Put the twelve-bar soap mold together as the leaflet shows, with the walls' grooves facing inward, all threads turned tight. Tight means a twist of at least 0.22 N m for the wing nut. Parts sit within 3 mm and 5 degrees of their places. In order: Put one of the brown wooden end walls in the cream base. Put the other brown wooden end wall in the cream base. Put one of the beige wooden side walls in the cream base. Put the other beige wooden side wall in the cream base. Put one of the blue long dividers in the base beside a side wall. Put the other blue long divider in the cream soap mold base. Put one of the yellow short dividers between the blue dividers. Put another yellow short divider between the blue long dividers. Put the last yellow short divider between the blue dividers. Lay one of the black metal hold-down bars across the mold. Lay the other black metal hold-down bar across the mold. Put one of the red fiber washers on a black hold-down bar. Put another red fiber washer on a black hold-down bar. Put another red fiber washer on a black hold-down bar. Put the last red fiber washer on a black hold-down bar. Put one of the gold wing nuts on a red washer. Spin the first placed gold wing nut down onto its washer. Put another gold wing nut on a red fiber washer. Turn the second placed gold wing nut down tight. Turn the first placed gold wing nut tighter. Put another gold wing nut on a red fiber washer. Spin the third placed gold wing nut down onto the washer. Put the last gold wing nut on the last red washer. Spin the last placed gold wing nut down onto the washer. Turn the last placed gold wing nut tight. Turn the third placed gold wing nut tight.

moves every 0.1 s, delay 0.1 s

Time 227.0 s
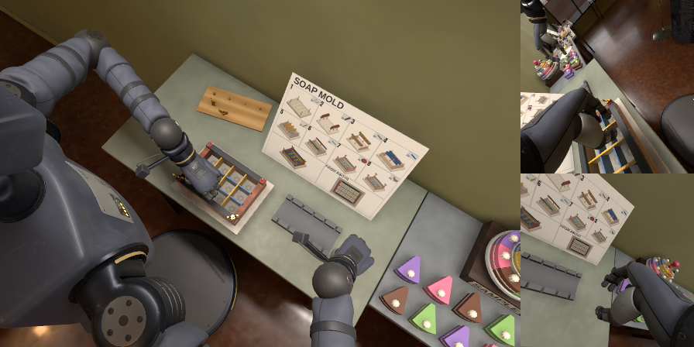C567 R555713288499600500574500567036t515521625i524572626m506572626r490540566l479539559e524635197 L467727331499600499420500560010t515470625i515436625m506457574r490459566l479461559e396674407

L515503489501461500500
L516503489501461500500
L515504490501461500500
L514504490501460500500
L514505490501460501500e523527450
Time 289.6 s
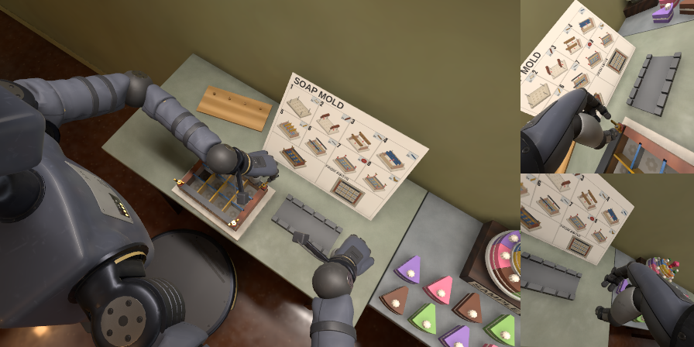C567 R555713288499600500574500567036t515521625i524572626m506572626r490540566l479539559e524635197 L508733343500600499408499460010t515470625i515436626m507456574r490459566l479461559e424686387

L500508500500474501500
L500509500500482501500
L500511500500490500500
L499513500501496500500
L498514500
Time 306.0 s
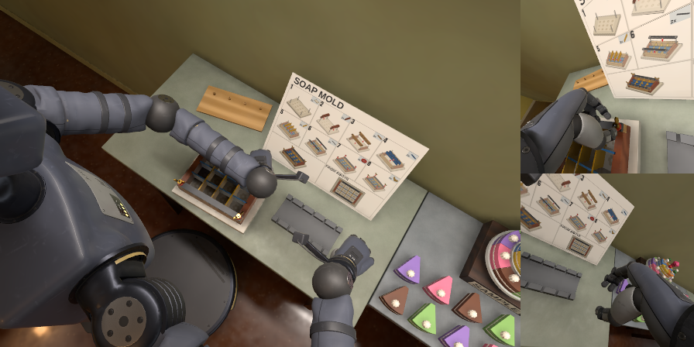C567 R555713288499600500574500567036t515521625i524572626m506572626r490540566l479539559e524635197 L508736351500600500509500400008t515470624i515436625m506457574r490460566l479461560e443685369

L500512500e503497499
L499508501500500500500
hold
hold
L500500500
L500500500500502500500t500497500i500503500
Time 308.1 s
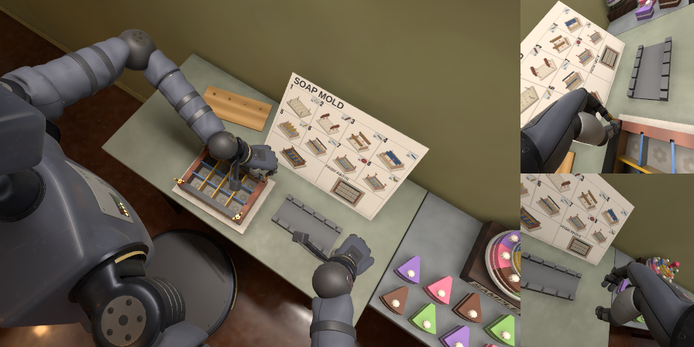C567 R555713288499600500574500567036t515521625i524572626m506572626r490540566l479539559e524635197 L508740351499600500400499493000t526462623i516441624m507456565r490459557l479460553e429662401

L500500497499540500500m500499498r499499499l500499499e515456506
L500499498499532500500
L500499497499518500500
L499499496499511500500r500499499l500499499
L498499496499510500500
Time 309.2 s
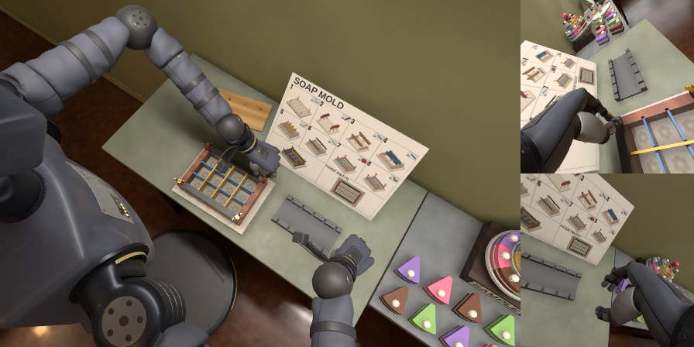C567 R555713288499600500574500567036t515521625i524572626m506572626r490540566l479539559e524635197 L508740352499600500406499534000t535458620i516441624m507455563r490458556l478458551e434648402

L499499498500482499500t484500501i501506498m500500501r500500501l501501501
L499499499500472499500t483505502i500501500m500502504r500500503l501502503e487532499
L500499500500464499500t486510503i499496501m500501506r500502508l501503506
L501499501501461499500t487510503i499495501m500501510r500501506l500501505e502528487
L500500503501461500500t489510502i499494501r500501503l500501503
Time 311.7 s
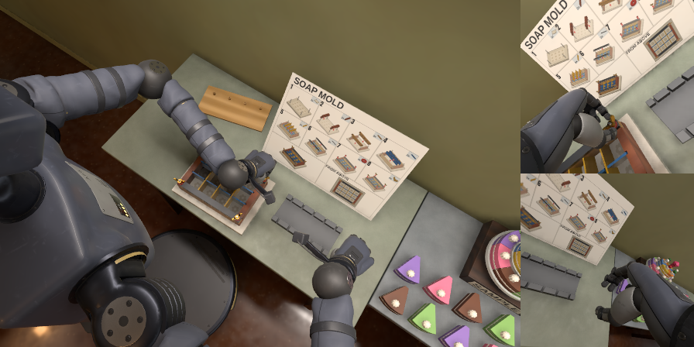C567 R555713288499600500574500567036t515521625i524572626m506572626r490540566l479539559e524635197 L508740349500600500432500427004t515467624i516439625m507457574r490460566l479461560e436673389

L500500500500537501500t500494498i501507498m500500498r500500498l500500498e487480525
L500500501500541500500t501490497i502511497m500500497r500500497
L500499500499542500500l501500497e489474522
L500499499499542500500i502510497m500500497r500500497
L500500498499540500500m500500497r500500497l501499497
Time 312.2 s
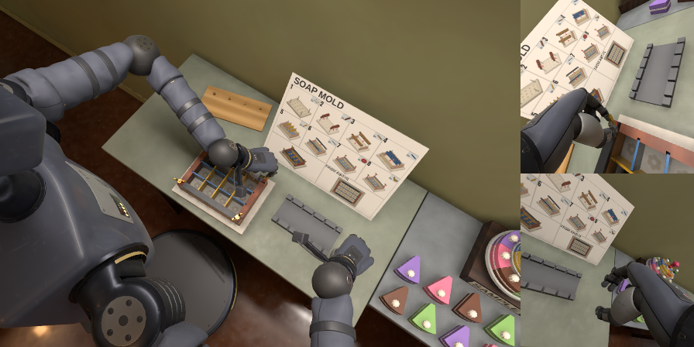C567 R555713288499600500574500567036t515521625i524572626m506572626r490540566l479539559e524636197 L508740350499600501402500480003t520466624i516440625m507457571r490460563l479461557e431664399

L500500496499533500500t493492498i502510497m500500497e507470506
L499500494499525500500t489495499i501509498m500500497r500500497l500500498
L499499494499515500500t490498500i501505499m500500497r500500497l500500498
Lt488500500i500503499m500500497
Lt486501500i500501499m500499498r499499499l500499499
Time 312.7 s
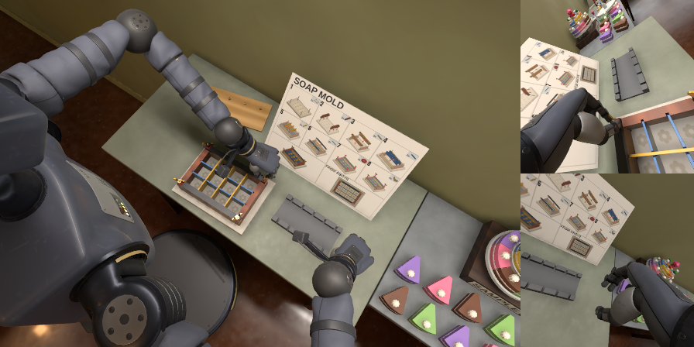C567 R555713288499600500574501567036t515521625i524572626m506572626r490540566l479539559e524636197 L509740351500600501404500529000t529462623i516443625m507457567r490460559l479460554e433651402

L498500493t486502501i500500499m499499501r499498501l500499500
L500499499500500500500m499500502l500500502
Lm500500503r500499502
hold
hold
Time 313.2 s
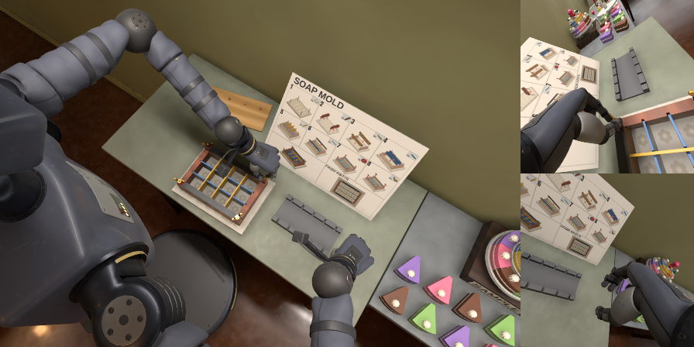C567 R555713288499600500574500567036t515521625i524572626m506572626r490540566l479539559e524636197 L508740351500600501404500528000t531462623i516443624m506456568r490458560l478460555e432651403

hold
L499500493500506500500m500500501r500501501l501500501
L498500489499510500500t483503501m500501502
L498500489499511500500i500500501r500501502
L498500490499510500500t482505502l500500501
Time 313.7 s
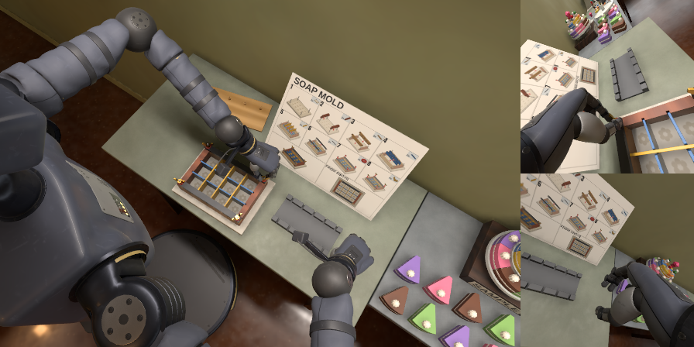C567 R555713288499600500574501567036t515521625i524572626m506572626r490540566l479539559e524636197 L508740351500600500405500532000t534461622i516442624m507456569r490459561l479460556e433649402

L498500495500507500500t481504502i500501500r500500501
L498500495i500500499
Lt480504502i500499500m499500501
Lt480505502
L498500495500502500500t486506503r500500501l500500501
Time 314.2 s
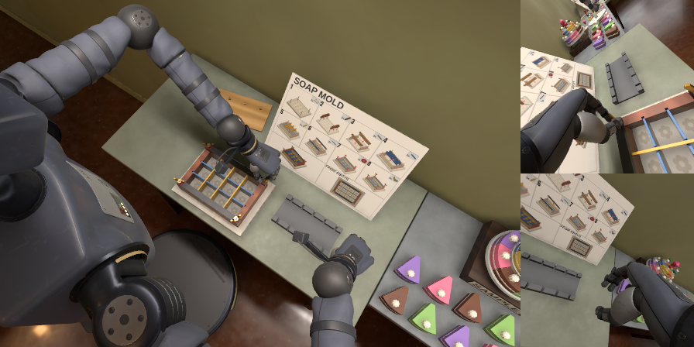C567 R555713288499600500574501567036t515521625i524572626m506572626r490540566l479539559e524636197 L509740350500600500408500538000t535460622i516442625m506457571r490459563l479460556e435647402

L498500495500494500500t485512503i499493501m500500501
L499500496500483501500t485522504i499482501m500500502r500500502l500500502
L499500497500473501500t486529503i499475501r500500502e489532498
L499500499500465500500t486530502i499474500m500500502r500500502
L500500502500461499500t486523498i500485499m500500502e497531489
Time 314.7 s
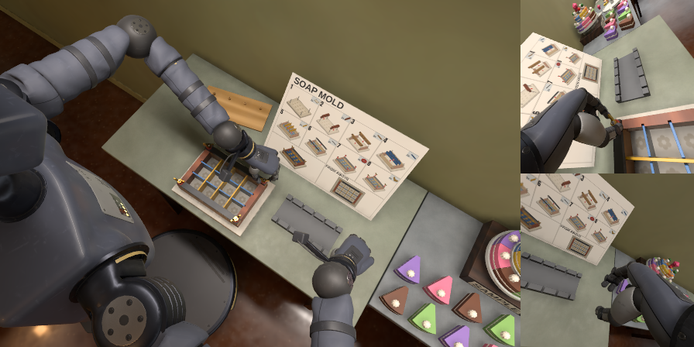C567 R555713288499600500574500567036t515521625i524572626m506572626r490540566l479539559e524636197 L508740348499600500401499515018t526475625i515428626m506457573r490460565l478460558e431656402

L500500501500462499500t492507499i500495499l500501501
L501500501500469500500t496500500i501500500
L500499501501477500500i500502500l501501501
L500493500501487500500t501497500e507501495
L499485500
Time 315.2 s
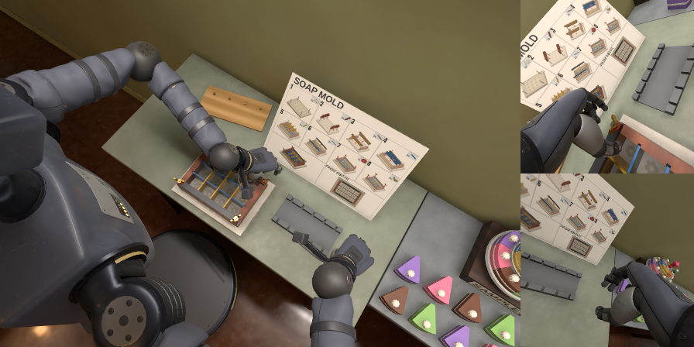C567 R555713288499600500574500567036t515521625i524572626m506572626r490540566l479539559e524635197 L508740349500600499410500457042t514492625i515415625m506457574r490460566l478461560e432669395

L498473502
L494463505
L481462514e485477521
L468465523e471477528
L457472532e457478532
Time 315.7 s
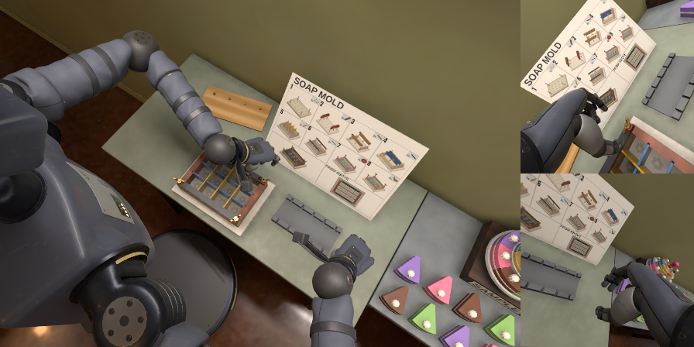C567 R555713288499600500574500567036t515521625i524572626m506572626r490540566l479539559e524636197 L505725351500600500412500453039t515491624i515416625m506457574r490460566l479461560e430662401

L451479538e445480532
L449485542e436482528
L449489543e431481522
L451493544500501500500e427480515
L452495544500503500500
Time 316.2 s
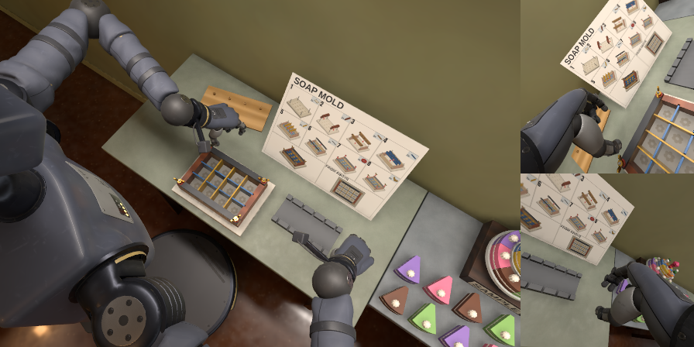C567 R555713288499600500574500567036t515521625i524572626m506572626r490540566l479539559e524635197 L480714371500600500412500453040t515491624i515416625m506457574r490460566l479461560e400651415

L453496546500507501500
L454497547500510501500
L458498548500513500500
L462499548500514500500
L469500543500512500500
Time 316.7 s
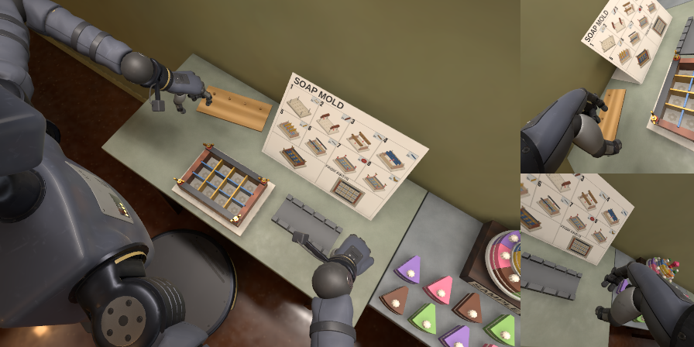C567 R555713288499600500574500567036t515521625i524572626m506572626r490540566l479539559e524636197 L455712395500600500406500467039t515491624i515416625m506457574r490460566l479461560e359641413

L478500536500509500500
L486501526
L492501516500502500500
L497501507
hold
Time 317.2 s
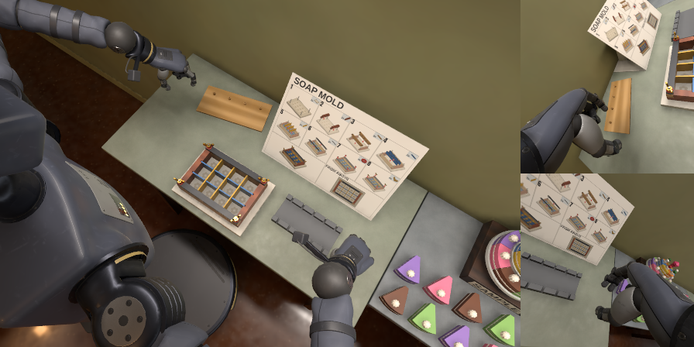C567 R555713288499600500574500567036t515521625i524572626m506572626r490540566l479539559e524636197 L444713412501600499402500480039t515491624i515416625m506457574r490460566l479461560e345637406

hold
hold
L500500500
hold
hold
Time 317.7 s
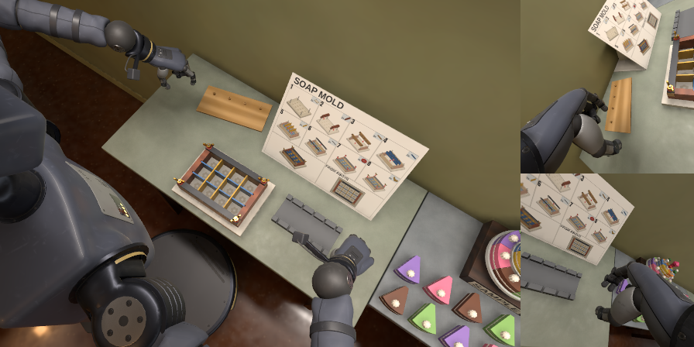C567 R555713288499600500574500567036t515521625i524572626m506572626r490540566l479539559e524636197 L444713413500600499402500480039t515491624i515416625m506457574r490460566l479461560e344637406

hold
hold
hold
hold
hold
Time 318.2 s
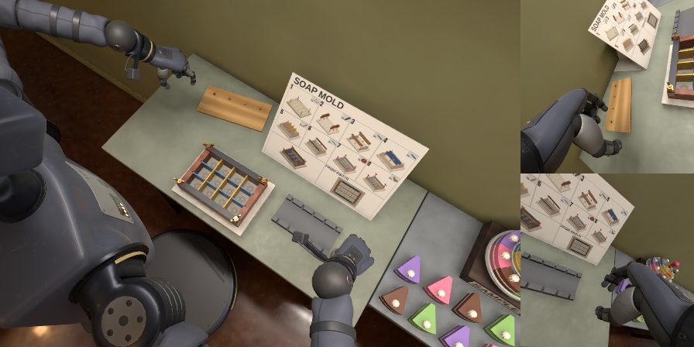C567 R555713288499600500574500567036t515521625i524572626m506572626r490540566l479539559e524636197 L444713413500600499402500480039t515491624i515416625m506457574r490460566l479461560e344637406

done
